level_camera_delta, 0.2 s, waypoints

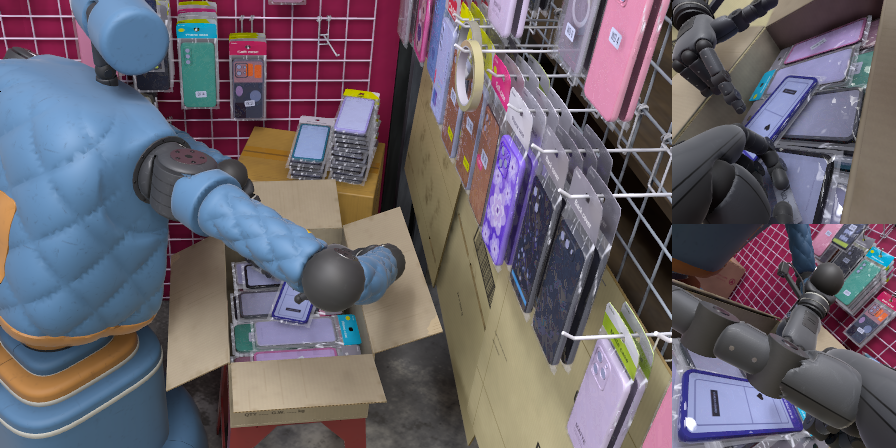R 32 1083 1230, -18 96 22, -63 -28 73, 44, tips 125 10 37, 29 101 125, 6 41 65, -13 37 59. L -96 1131 1328, -3 100 1, -84 -3 55, 2, tips 18 -33 106, 25 -59 107, 6 -44 71, -13 -40 63. Camera 1684, 3 60 80, 100 -6 0

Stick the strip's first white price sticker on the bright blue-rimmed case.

R500500500500500500501t501500500i500500500m500500500r500500500 L499497501499500498503t499502501i500498501m500500501r500500502
